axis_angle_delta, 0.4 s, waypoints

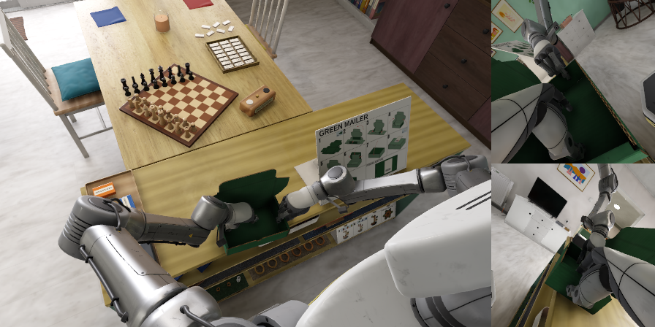R 432 -134 785, 4 35 -94, 11 93 35, 0, tips 18 48 131, 16 72 136, 7 49 68, -11 47 60. L 479 9 768, 10 -1 -99, 2 100 -1, 45, tips 12 -10 134, 15 -96 135, 7 -47 79, -11 -44 71. Base. Camera 90 241 1779, 50 -29 -82, -43 -90 6

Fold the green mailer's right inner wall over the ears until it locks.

right position: 0.0 -1.0 0.5; rotation: 1.00 -0.07 -0.06 6.6; thumb: 0.1 1.8 -0.9; index: 0.6 -3.0 -1.2; middle: 0.0 0.0 0.0; ring: 0.0 0.0 0.0
left position: 0.0 0.3 -1.3; rotation: -0.85 0.52 -0.08 1.5; gripper: 4.8; thumb: -0.1 0.4 0.1; index: 0.0 0.1 0.0; middle: 0.0 0.0 0.0; ring: 0.0 0.0 -0.1
base: 0.0 -0.1 0.0
